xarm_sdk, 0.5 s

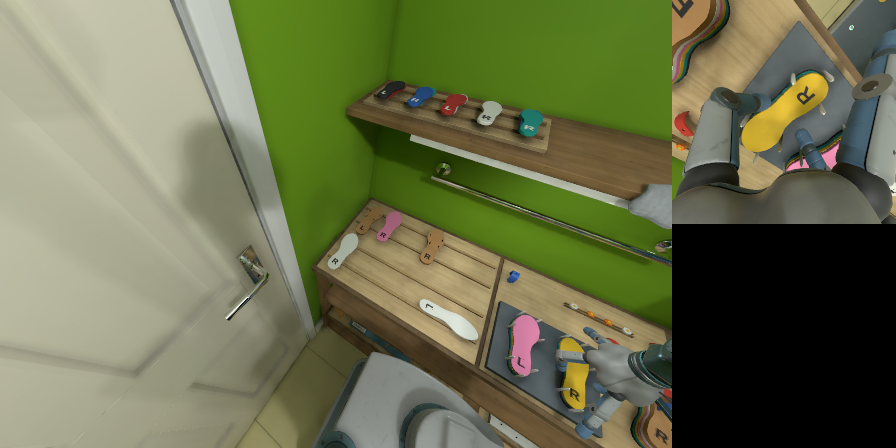R 393 -269 824, 5 -4 -100, 5 100 -4, 55, tips 0 -37 158, 124 0 138, 0 37 157, -124 0 138. Base. Camera 5 205 1495, 53 35 -77, 55 -83 0
arm.set_servo_cartesian([393.4, -268.8, 824.0, -177.9, 3.3, 177.1])
arm.set_gripper_position(290)
arm.move_thumb(0.0, -36.9, 157.6)
arm.move_index(124.0, 0.0, 138.2)
arm.move_middle(0.0, 36.7, 157.4)
arm.move_ring(-124.1, 0.0, 137.9)
base.move(0.0, 0.0, 0.0)

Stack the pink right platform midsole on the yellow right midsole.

arm.set_servo_cartesian([415.7, -199.9, 869.8, -178.0, 2.8, 177.6])
arm.set_gripper_position(273)
arm.move_thumb(0.0, -35.5, 157.8)
arm.move_index(124.0, 0.0, 138.1)
arm.move_middle(0.0, 35.1, 157.6)
arm.move_ring(-123.9, 0.0, 137.9)
